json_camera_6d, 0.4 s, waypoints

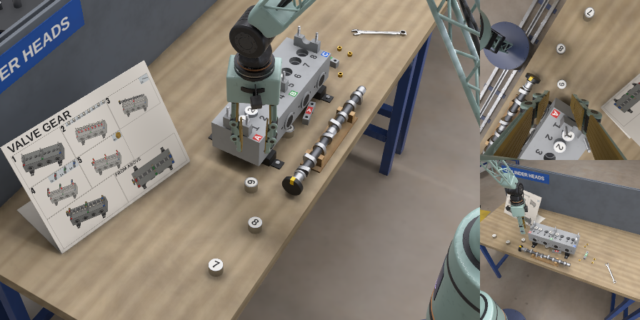R 34 -46 1771, 1 67 75, -99 -7 7, 55. Camera 1438, 0 -67 -74
{"arm": {"position": [0.034, -0.046, 1.771], "rotation": [-0.100, 0.743, -0.662, -0.995, -0.069, 0.072], "gripper": 0.055}}

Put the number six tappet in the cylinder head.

{"arm": {"position": [0.029, 0.036, 1.832], "rotation": [-0.074, 0.739, -0.670, -0.997, -0.055, 0.049], "gripper": 0.055}}
